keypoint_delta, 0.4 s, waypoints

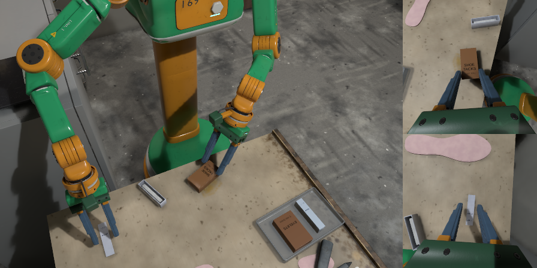R -221 751 303, 16 92 -37, -91 0 -41, 35. L 29 751 493, -37 86 -36, -70 -1 71, 43. Camera 1360, 0 78 62, 100 0 0

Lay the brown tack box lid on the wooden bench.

R500500500 L499491500508501491494500505
